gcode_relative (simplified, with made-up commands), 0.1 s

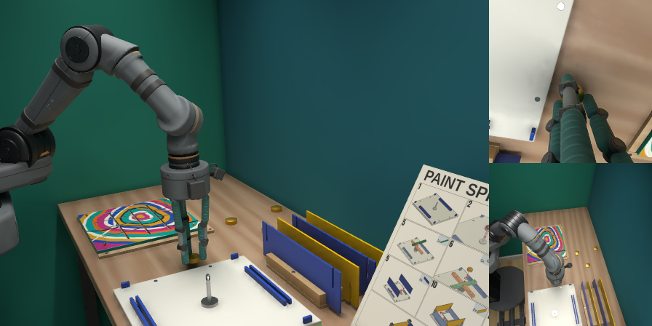R 486 -200 32, 1 -1 -100, -86 50 -1, 30. Base. Camera 138 -1195 522, 42 87 -27, 89 -45 -5

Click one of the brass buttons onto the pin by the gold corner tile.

G91 G1 X-10.6 Y12.9 Z9.2 A0.0 B0.0 C0.0 S20.6
